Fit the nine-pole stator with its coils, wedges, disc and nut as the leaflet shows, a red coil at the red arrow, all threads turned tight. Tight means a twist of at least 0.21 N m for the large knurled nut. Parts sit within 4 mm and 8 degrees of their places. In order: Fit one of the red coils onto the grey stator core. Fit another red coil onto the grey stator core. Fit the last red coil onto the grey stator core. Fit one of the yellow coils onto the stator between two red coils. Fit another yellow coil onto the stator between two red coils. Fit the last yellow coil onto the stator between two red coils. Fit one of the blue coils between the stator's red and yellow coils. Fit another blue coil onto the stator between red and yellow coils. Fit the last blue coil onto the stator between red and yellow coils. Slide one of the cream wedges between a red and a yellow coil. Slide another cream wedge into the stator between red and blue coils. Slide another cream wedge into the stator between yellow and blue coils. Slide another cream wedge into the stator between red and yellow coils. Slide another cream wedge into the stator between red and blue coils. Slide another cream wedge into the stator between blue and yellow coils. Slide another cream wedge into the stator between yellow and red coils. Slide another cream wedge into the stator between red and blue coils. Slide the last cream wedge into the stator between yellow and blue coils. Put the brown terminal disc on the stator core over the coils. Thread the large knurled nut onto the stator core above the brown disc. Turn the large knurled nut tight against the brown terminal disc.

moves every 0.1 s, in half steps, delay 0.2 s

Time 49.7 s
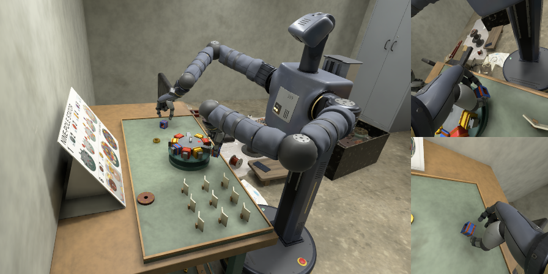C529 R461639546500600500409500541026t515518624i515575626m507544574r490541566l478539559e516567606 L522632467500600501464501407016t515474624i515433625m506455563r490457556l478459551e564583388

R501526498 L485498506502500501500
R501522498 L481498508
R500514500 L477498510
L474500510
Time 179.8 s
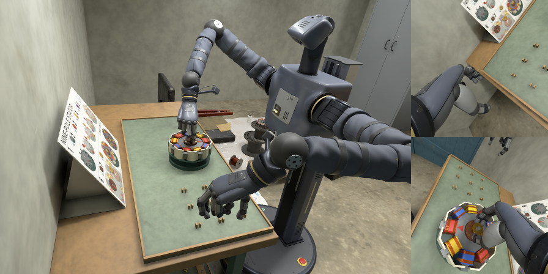C529 R496627477500600500493500400024t515525624i524564625m506565625r490542556l478542551e514533563 L520613363500600500600500495062t515492624i524415625m506415625r490460566l479461560e622572368

hold
Rt502513497i499492498m500494498r500501500
Rt500504499i500498499m500498499r500501500
R500498500t500499500i500501500m500501500r500499500
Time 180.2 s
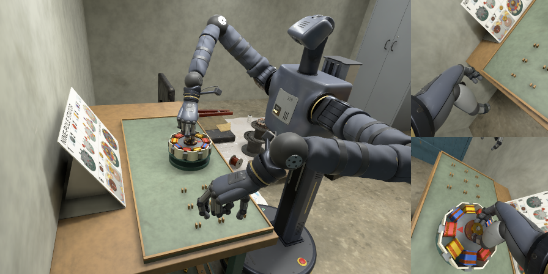C529 R495627477500600500491500400024t515525624i524564626m506565625r490543556l478542551e515532563 L520613363500600500600500495062t515492624i524415625m506415625r490460566l479461560e622572368

Rt500498500i500502500m500502500r500499500
R500498500500494500500t500497500i499503500m500503500
R500498500500474500500t500496500i500505500m500505500
R500498500500450500500t500492500i500511500m500509500r500499504l500500503
R499498502500428500500t500495500l501498505
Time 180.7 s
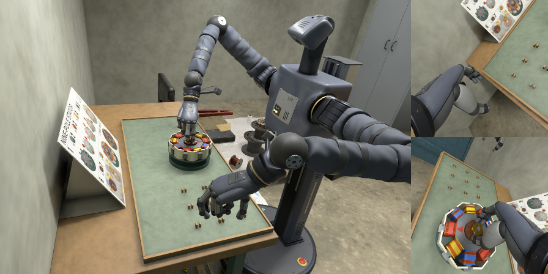C529 R496626477500600500499500400032t515522624i524568626m506569625r490542556l478542551e513536565 L520613363500600500600500495062t515492624i524415625m506415625r490460566l479461560e622572368

R496500502500414500500m500505500r500499507l501497504
R497500500500408500500l501498504
R501500498500406500500r500500504l501499503
R504500498500404500500l500500502
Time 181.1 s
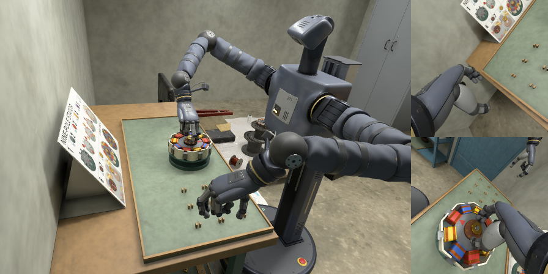C529 R495626477499600500556501417045t515517624i524577626m506577625r490540563l479539556e503554566 L520613364500600500600500495062t515492624i524415625m506415625r490460566l479461560e622572368

R503500500501404498500r500500502l500500502
R500500500501406498500
R500502500500406500500
R503502500502404501500e511508414
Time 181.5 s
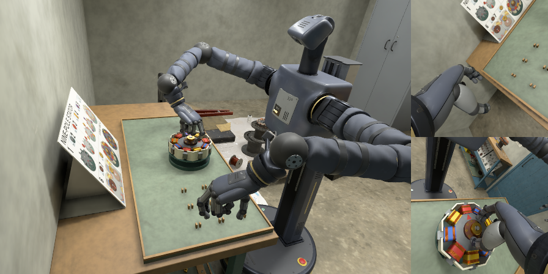C529 R495626477500600499597500474046t515517624i524578626m506577625r490540566l479539559e500563550 L520613364500600500600500495062t515492624i524415625m506415625r490460566l479461560e622572368

R503500500502404501500
R501500498502406501500
R500500500502406501500
R500502500502406504500
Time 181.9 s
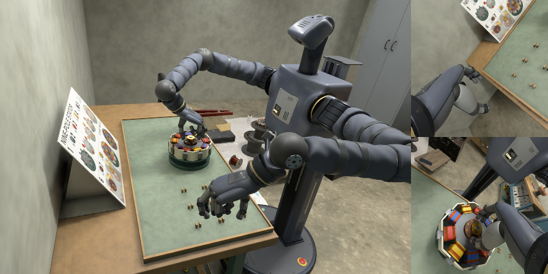C529 R495626477501600499590500543046t515517624i524578626m506577625r490540566l479539560e502565534 L520613363500600500600500495062t515492624i524415625m506415625r490460566l479461560e622572368

R500502500500408503500
R501502498500422503500e514480476
R501500498502442501500e516472480
R500500500502468501500
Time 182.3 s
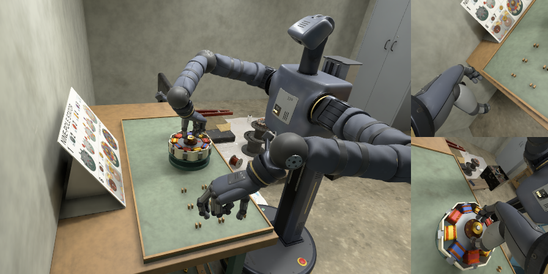C529 R495627477501600499546500589046t515517624i524578626m506577625r490540566l479539560e505563526 L520613363500600500600500495062t515492624i524415625m506415625r490460566l479461560e622572368

hold
hold
Ri500498500m500499500
Rt500504501i500494500m500495500
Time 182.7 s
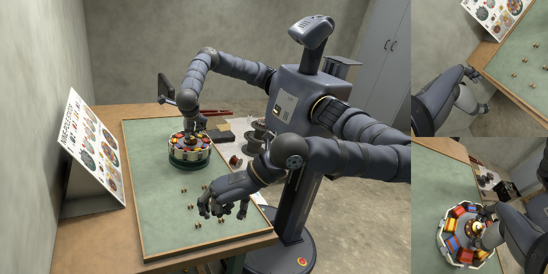C529 R495627477500600500532500595046t515517624i524578626m506577625r490540566l479539560e506560525 L520613363500600500600500495062t515492624i524415625m506415625r490460566l479461560e622572368

R502500501
Rt500505500i500494500m500495500
Rt500505500i500494500m500495500
Rt500505500i500494500m500495500
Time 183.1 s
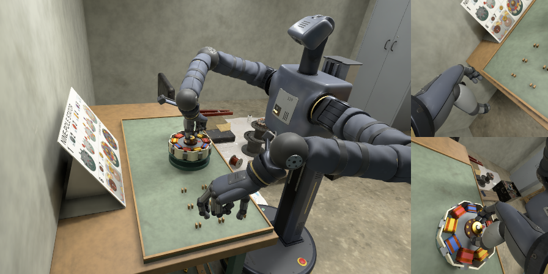C529 R496627477500600500533500595036t515520625i524571626m506572625r490540566l479539560e506560525 L520613363500600500600500495062t515492624i524415625m506415625r490460566l479461560e622572368

Rt500504500i500494500m500495500
R500500500t500505500i500499500m500495500
Rt500505500m500495500
Rt500506498i499494498m500498499
R500502500500502500500t502519494i498486496m500492496r500500497l500500498
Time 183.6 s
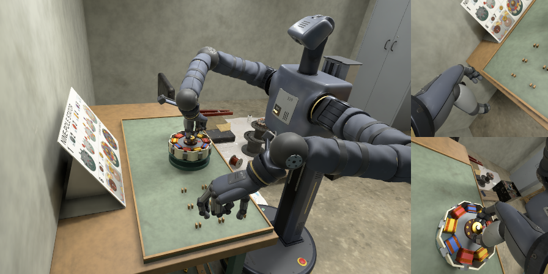C529 R495627477500600500533500595026t515526625i524568626m506566626r490540566l479539560e506560525 L520613364500600500600500495062t515492624i524415625m506415625r490460566l479461560e622572368

R500502500500518500500t502526491i497483495m500488494l501500497
R500500500500538500500r500500497
R500500500500546500500t503525492r500500497l501501497
R500500500500546500500m499489496r500500497
R500500500500544500500r500500497l500500498
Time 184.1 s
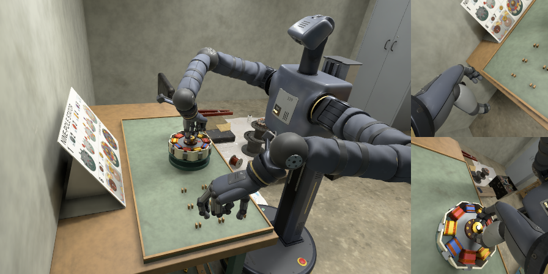C529 R495627477500600500549500587023t514527624i524565626m507565625r490540563l479539557e505562526 L520613364500600500600500495062t515492624i524415625m506415625r490460566l479461560e622572368

R500500500500542500500r500500497l500500498
R500500500500540500500
R500500500500538500500r500501497l500501498
R500500500498538499500
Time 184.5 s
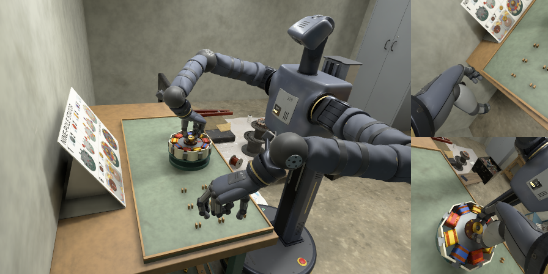C529 R495627477500600501575500567023t514527624i524565626m506565625r490540559l479540554e504564529 L520613364500600500600500495062t515492624i524415625m506415625r490460566l479461560e622572368

R500500500498538499500
R500500500500538500500t504525491r500501499l500501499e496494525
R501500498500540500500
R501498498500540500500
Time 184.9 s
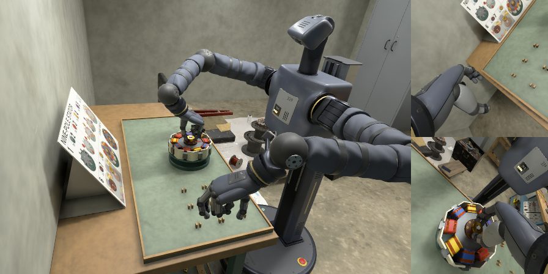C529 R495627477500600500590500543023t514527624i524565626m506565625r490541557l478541552e502564533 L520613364500600500600500495062t515492624i524415625m506415625r490460566l479461560e622572368

R503498500500538500500r499501499
R503500500499538502500
R501498498499538502500
R501498498498540499500
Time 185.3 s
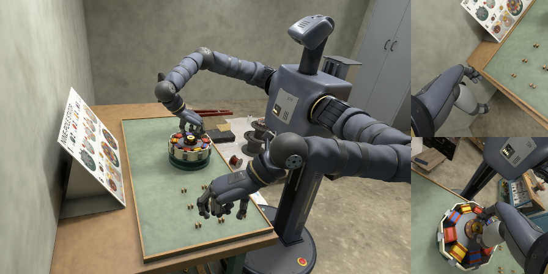C529 R495627477500600501599500514023t515527624i524565626m506564625r490542556l478542551e501563540 L520613364500600500600500495062t515492624i524415625m506415625r490460566l479461560e622572368

R501498498498540499500
R501498498500538500500t504529489i498484494m500488495
R501498498500538500500t505532487i498482494m500487494
R501498498500540500500t506536485i497481493m500485493
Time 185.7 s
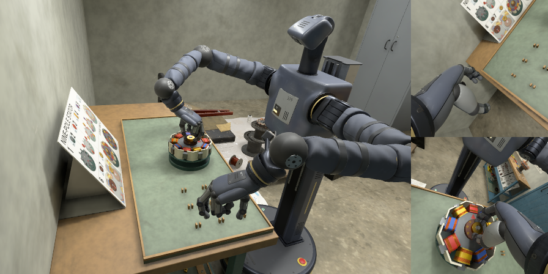C529 R495627477500600500599500485023t514527624i524565626m506564625r489542556l478542551e500562547 L520613364500600500600500495062t515492624i524415625m506415625r490460566l479461560e622572368

R501498498500540500500m499485493
R501498498499540502500e504482534
R501498496497540500500
R501498496498540499500
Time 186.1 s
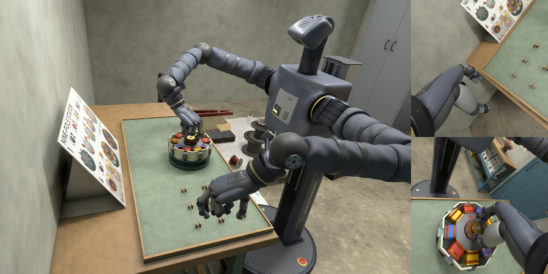C529 R495627477500600501590500457022t512527624i525564625m506565625r489542556l478542551e500559554 L520613364500600500600500495062t515492624i524415625m506415625r490460566l479461560e622572368

R499498494500540500500t511536485
R499498494500540500500
R501498498500536500500
R501498498499524502500t514536485m500488495
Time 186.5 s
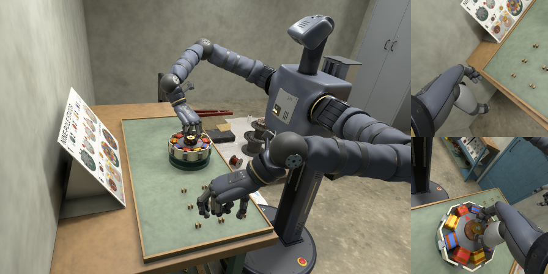C529 R495627477500600501574500433020t509527624i525563625m505563624r489542556l478542551e502556561 L520613364500600500600500495062t515492624i524415625m506415625r490460566l479461560e622572368

R501498498
Rt517536485
R501498498500500500500
hold
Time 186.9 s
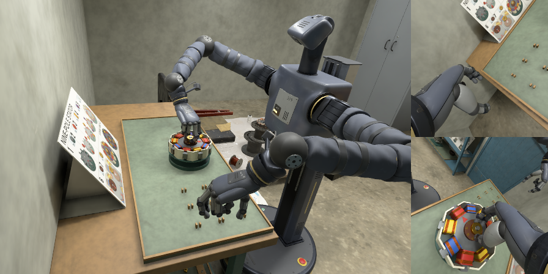C529 R495627477500600500564500423020t508528624i525563625m506563624r489542556l478542551e502555563 L520613364500600500600500495062t515492624i524415625m506415625r490460566l479461560e622572368

Rt514528490i497486495m500490496
Rt505510498i499495499m500497499
R501496498t500499500i500501500m500501500
Rt500498500i500502500m500502500
R500496500t500498500i500504500m500503500
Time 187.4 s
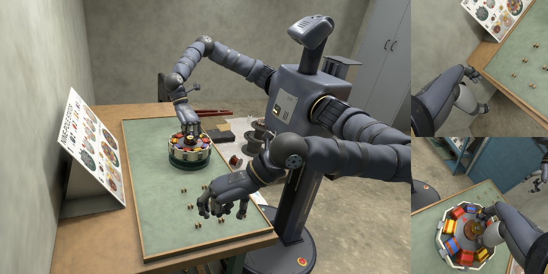C529 R495627476500600500564500423023t508526624i526564625m506563624r489542556l478542551e502555563 L520613364500600500600500495062t515492624i524415625m506415625r490460566l479461560e622572368

R502486501t501497500i500504500m500504500
R500472503500496500500t504490500i499511500m500512501r500500503l500499502
R497452510500482500500t506482500i499518500m500520501r500499504l501498505
R494440521500464500500t505478500i499524500m500526501r500498507l500499504
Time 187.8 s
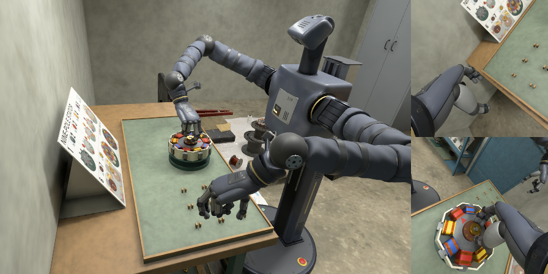C529 R495624476500600500565500424034t509521624i525570625m506569625r489542557l478541552e503554563 L520613364500600500600500495062t515492624i524415625m506415625r490460566l479461560e622572368

R491450531500442500500t503476500i499526500m500527500r500500504
R487472538502422501500t502482499i499520499m500521500r500501503l500500502
R485490544502412501500t501489498i499511498r500500502e494512454
R485498544503408500500r500500502e496510451
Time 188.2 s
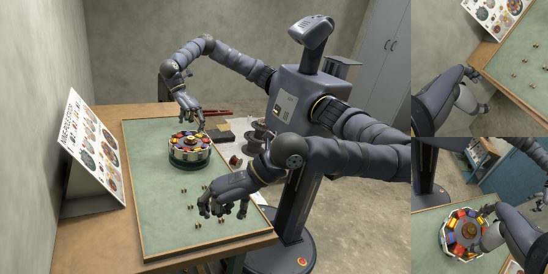C529 R494613483499600499590500456095t515492624i524602625m506602626r490542563l478540556e502554560 L520613364500600500600500495062t515492624i524415625m506415625r490460566l479461560e622572368

R486502546503408500500l501500502e497510456
R486502546501408498500t500499500r500499501e499506466
R487502548501408498500e502500476
R485502547502408501500r500499501l500499501e509480482
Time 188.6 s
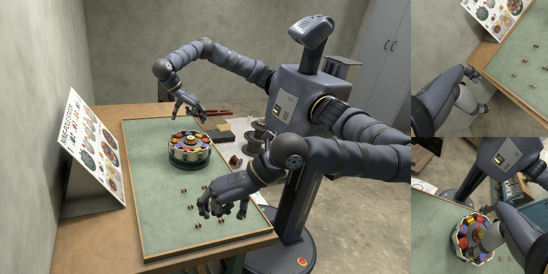C529 R491613492500600499598500522096t515488623i523604625m506606626r490541565l479540558e502556552 L520613363500600500600500495062t515492624i524415625m506415625r490460566l479461560e622571368

R485502547502408501500e517460485
R485500547502408501500e517458498
R485500547502408501500e520456511
R485500547502408501500e520458523
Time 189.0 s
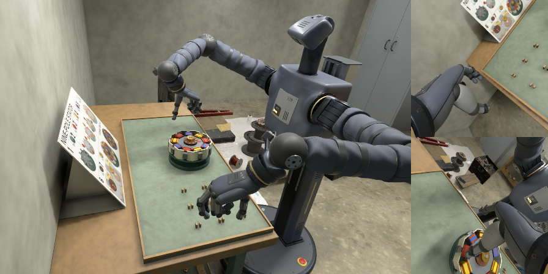C529 R487613502500600499562501578096t515488623i523604625m506606626r490540566l478539559e504550550 L520613363500600500600500495062t515492624i524415625m506415625r490460566l479461560e622572368

R487500548502408501500e514470540
R485500547502408501500e510480557
R485500547502408501500e512486571
R485500547500408500500e516490582
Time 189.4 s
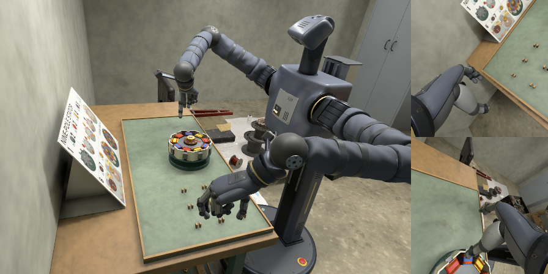C529 R484613513500600500498500600096t515488623i523604625m506606626r490540566l478539559e508543559 L520613363500600500600500495062t515492624i524415625m506415625r490460566l479461560e622572368

R485500547500410500500e520496593
R485500547502410501500e522510607
R488500547502410501500e526528618
R486500546500410500500e537540627
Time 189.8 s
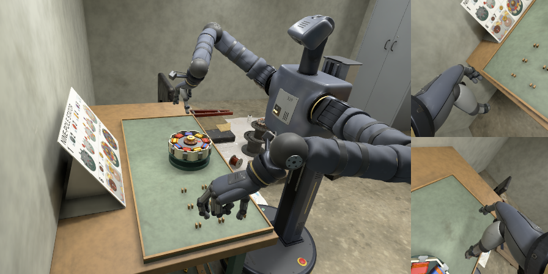C529 R481613523500600500435500576096t515488623i523604625m506606626r490540566l478539559e512543579 L520613363500600500600500495062t515492624i524415625m506415625r490460566l479461560e622572368

R486500546500414500500e546548624
R487500541500420500500e552554614
R492500529499440502500
R495500519499462502500
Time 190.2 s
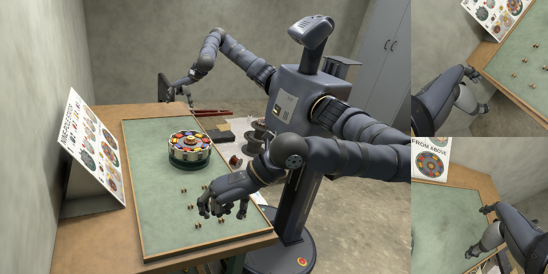C529 R478613532501600500402501522096t515488623i523604625m506606626r490540566l478539559e521552605 L520613364500600500600500495062t515492624i524415625m506415625r490460566l479461560e622572368

R497500507500482500500
hold
R500500500
hold
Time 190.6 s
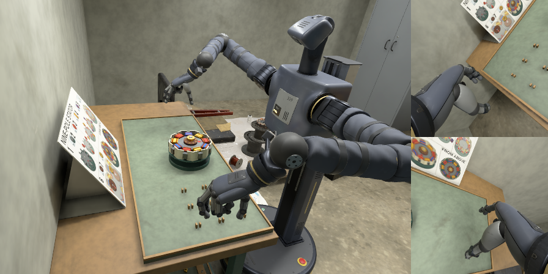C529 R478613535500600500400500504096t515488623i523604625m506606626r490540566l478539559e525557612 L520613364500600500600500495062t515492624i524415625m506415625r490460566l479461560e622572368

hold
hold
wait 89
R504500485t500512502i500493501m500493500
R511500468t500517502i500488501m500488500
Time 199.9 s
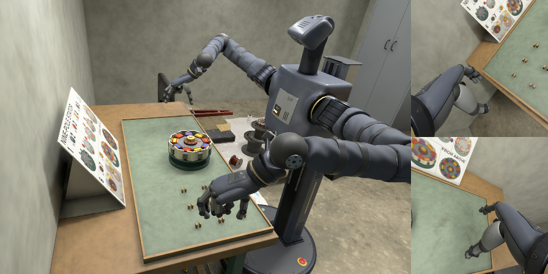C529 R478613535500600500400500505096t515488623i523604625m506606626r490540566l478539559e525557612 L520613364500600500600500495062t515492624i524415625m506415625r490460566l479461560e622572368

R519500438t500515501m500489500
R527500412t500511500m500489500e458452418
R533500395t500510500i501494499m500489500e455448397
R536500391t500506500i500491500m500488500e458454387
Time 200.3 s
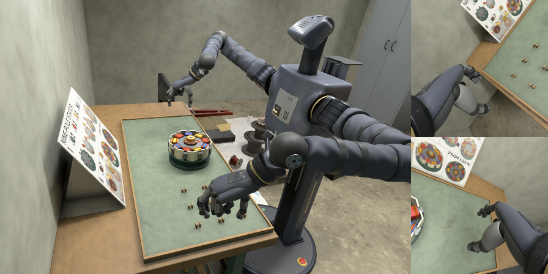C529 R481613522500600500400500505072t515505625i523592626m506593626r490540566l478539559e519551600 L520613364500600500600500495062t515492624i524415625m506415625r490460566l479461560e622572368

R538504389500500500500t500505500i500491500m500488500
R538512389i500491500m500495500
R536522391t500503500i500497500m500496500
R534528394t500503500i500496500
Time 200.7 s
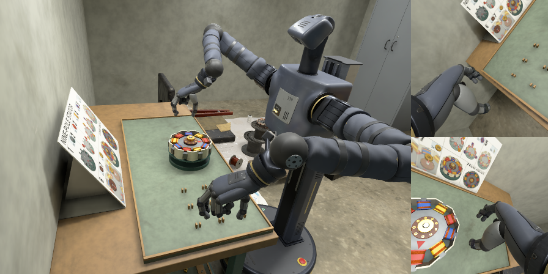C529 R489614498500600500400500505052t515513625i524581626m506579626r490540566l478539559e510543575 L520613364500600500600500495062t515492624i524415625m506415625r490460566l479461560e622571368

R527534412t500499500i500499500m500499500e490506397
R521536435t500505499i500496499m500497499r500500499
R513534464t500502500i500499500m500500499r501500500
R506530487
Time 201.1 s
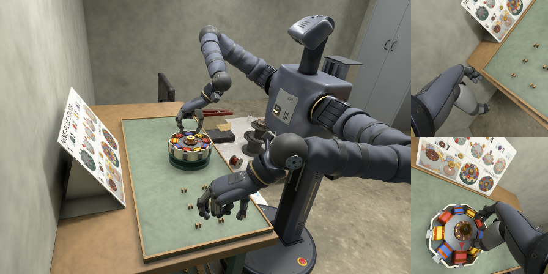C529 R495622479500600501400500505047t515515625i524577626m506577626r490540566l478539559e507544552 L520613363500600500600500495062t515492624i524415625m506415625r490460566l479461560e622572368

R500522500i500501500m500501500r500500501
R499514502
hold
R500502500
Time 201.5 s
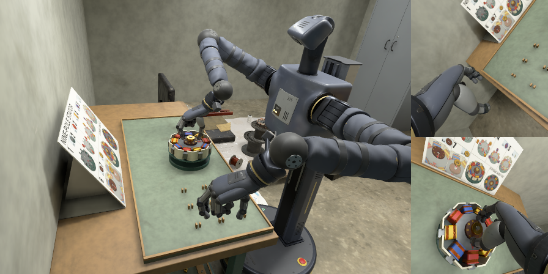C529 R495627477500600500400500505046t515516625i524577626m506577625r490540566l478539559e506547549 L520613364500600500600500495062t515492624i524415625m506415625r490460566l479461560e622572368

hold
hold
Rt500506500i500495500m500496501
R500502500
Rt500506500i500495500m500495500
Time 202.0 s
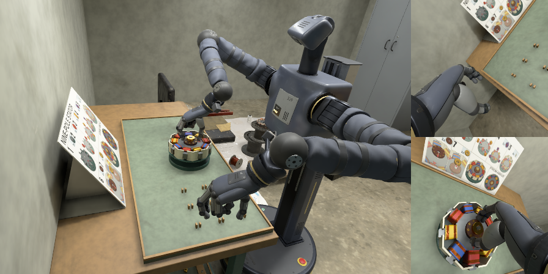C529 R495627477500600500400500505044t515517625i524576625m506577625r490540566l478539559e506547549 L520613364500600500600500495062t515492624i524415625m506415625r490460566l479461560e622572368

Rt500505500i500495500m500494500
Rt500505500i500495500m500494500
Rt500505500i500495500m500495500
Rt500502500i500495500m500495500
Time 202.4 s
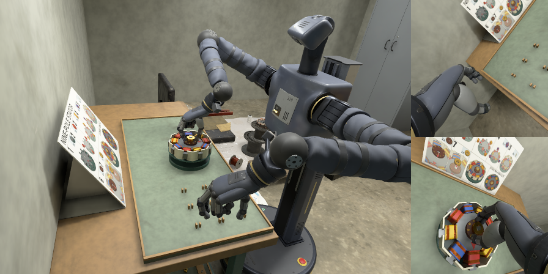C529 R495627477500600500400500505030t515524625i524569625m506570626r490540566l478539559e506547549 L520613364500600500600500495062t515492624i524415625m506415625r490460566l479461560e622572368

Rt500500499i500497500m500497500
Rt501515496i499494498m500494497r500500498l501500499
R502500501500502500500t503529490i498488496m500488495r500500497l501500497
R500498503500518500500t504538484i498483494m500484492r500500497
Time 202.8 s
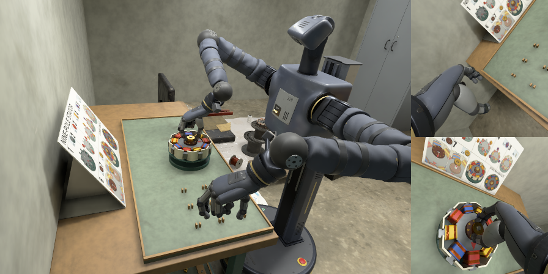C529 R495627477500600500400500505026t515525624i524566626m506567625r490540566l479539559e506547549 L520613364500600500600500495062t515492624i524415625m506415625r490460566l479461560e622572368

R497498503500534500500t503536485r500500497l501500497
R497498503500540500500i498483494m499483493r500500497l501501497
R497498503500542500500t505535485r500500497
R498498506500544500500r500500497l500500498
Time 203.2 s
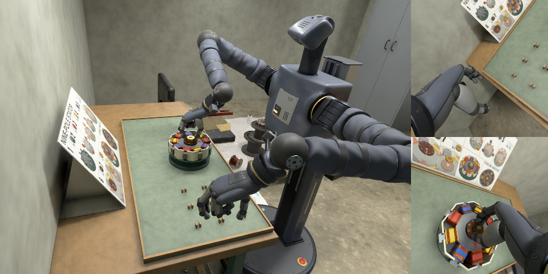C529 R495627477500600500403500524023t513528624i525564625m507567625r490540562l479539555e506547544 L520613363500600500600500495062t515492624i524415625m506415625r490460566l479461560e623572368

R499498507500544500500t509536485m498482492r500501497l500500498
R499498507502544501500
R499498507503542500500t512535485r500501498l500501498
R499496507501528498500
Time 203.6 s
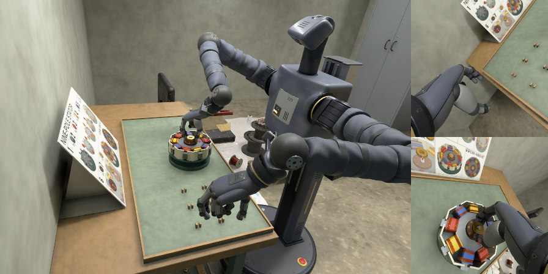C529 R495627477500600499415500553021t508529624i526563625m506566625r490541558l479540553e507549537 L520613363500600500600500495062t515492624i524415625m506415625r490460566l479461560e623572368

Rt515535485r499501498l500501499
hold
Rt517535484r500501499l500501499
Rt514528490i497488496m500487495
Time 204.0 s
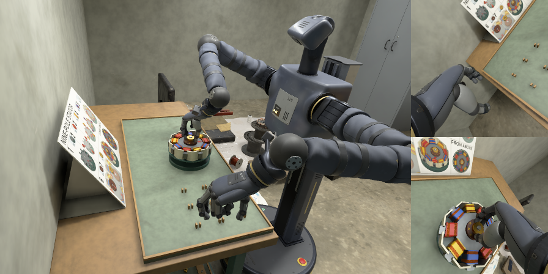C529 R495627477500600500421500562021t508529623i526563625m505566625r490541556l478541551e507549535 L520613363500600500600500495062t515492624i524415625m506415625r490460566l479461560e622572368

Rt504510498i498496499m500495499l500500501
Rt499499500i500501500m500501500l500499501
Rt499498500i500502500m500502500r500499500
R501494506t500498500i500503500m500504500
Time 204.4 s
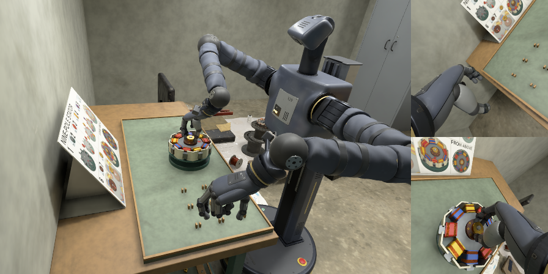C529 R495627477500600500421500562023t508527624i526564625m506567625r490542556l478541552e507549535 L520613363500600500600500495062t515492624i524415625m506415625r490460566l479461560e622572368

R500482503t500497499i500504500m500505500e506484502
R499466502t504488500i499512500m500512500r500499502l501499503
R495448516500494500500t506480500i499519500m500519500r499500505
R488438537500488500500t505476500i498525500m500524500r500499505
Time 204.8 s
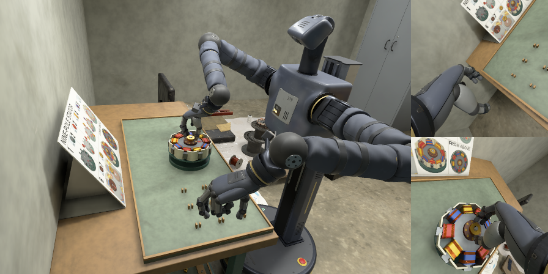C529 R495623478500600500422500563035t509521624i526571625m506573625r490541557l478540552e508547536 L520613364500600500600500495062t515492624i524415625m506415625r490460566l479461560e622571368

R478452569500478500500t504479500i498526500m501526500l500499505
R469474596500470500500t502481499i499519499r500500502
R465490610500466500500r500500502
R463498614500464500500i500502499r500500502
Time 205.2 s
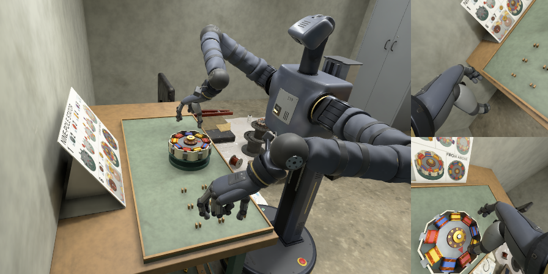C529 R491613491500600500413500550095t515493624i524603625m506604626r490540562l478539558e508541555 L520613363500600500600500495062t515492624i524415625m506415625r490460566l479461560e622572368

R464500615500464500500t500499500r500500502l501500501e527522655
R464500615500464500500r500500502e542534655
R465500610500464500500e552548649
R469500603500468500500r500500501
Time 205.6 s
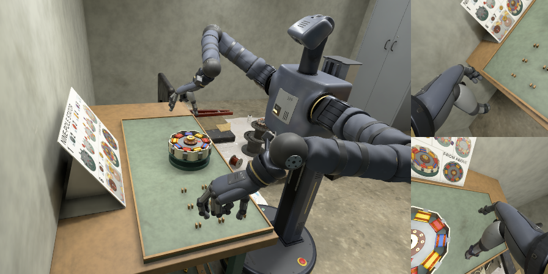C529 R483613516500600500403500524096t515487623i524601626m507606625r490540565l479539559e514546589 L520613363500600500600500495062t515492624i524415625m506415625r490460566l479461560e622572368

R476500578502476501500
R483500550502484501500
R492500522502492501500
R498500506
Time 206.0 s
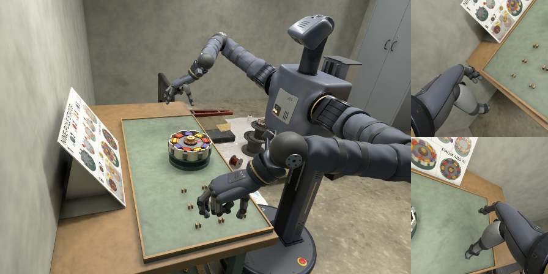C529 R478613534500600500400500505096t515488623i524601626m507606625r490540565l479539560e524557610 L520613364500600500600500495062t515492624i524415625m506415625r490460566l479461560e622572368

hold
hold
hold
hold
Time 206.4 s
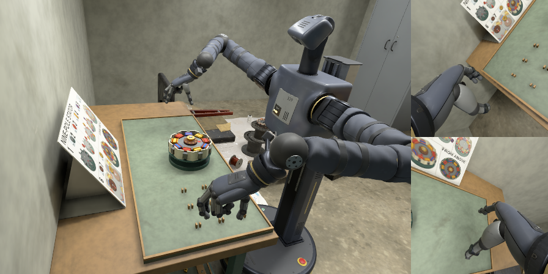C529 R478613534500600500400500504096t515488623i524601626m507606625r490540565l479539560e525558611 L520613364500600500600500495062t515492624i524415625m506415625r490460566l479461560e622572368

hold
hold
hold
hold
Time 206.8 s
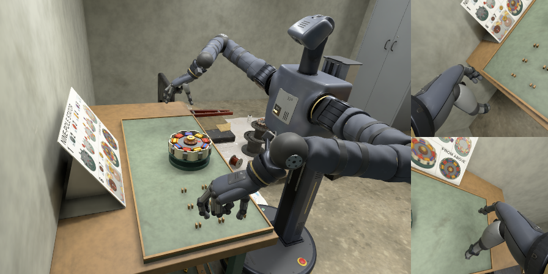C529 R478613534500600500400500505096t515488623i524601626m507606625r490540565l479539560e525558611 L520613364500600500600500495062t515492624i524415625m506415625r490460566l479461560e622572368

hold
hold
hold
hold
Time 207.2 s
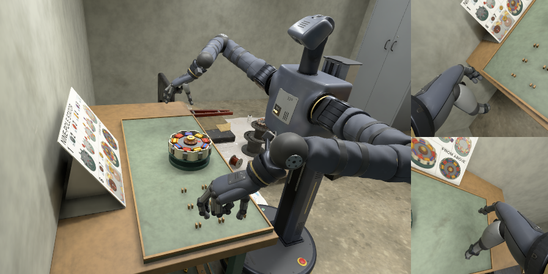C529 R478613534500600500400500505096t515488623i524601626m507606625r490540565l479539560e525558611 L520613364500600500600500495062t515492624i524415625m506415625r490460566l479461560e622572368

done
